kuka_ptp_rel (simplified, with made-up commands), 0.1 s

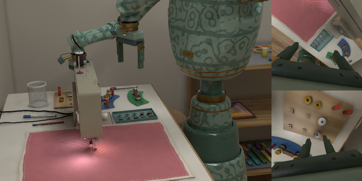R joints 13 45 -13 88 79 -107 40, 393 -435 58, -1 0 -100, 3 -100 -1, 38. L joints 107 0 -116 90 -97 76 -117, 410 -43 252, 0 0 -100, 0 -100 0, 110. Torso joints 401. Base. Camera 1397 1222 696, -59 -74 -33, -78 63 -2

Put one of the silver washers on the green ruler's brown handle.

R: PTP_REL {A1 0.04, A2 -0.30, A3 -0.04, A4 -0.67, A5 -0.62, A6 0.76, A7 -0.58}
